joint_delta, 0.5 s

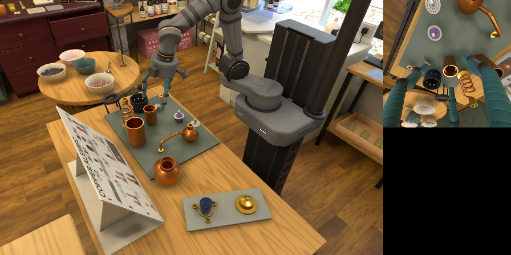R joints 71 -58 5 117 -24 55 -13, 425 -255 984, 15 -16 -98, 16 98 -13, 100. Torso joints 706. Base. Camera 827 571 1641, -43 -61 -67, -83 56 1

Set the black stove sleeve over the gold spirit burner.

R558607609401544430405500 B500500500
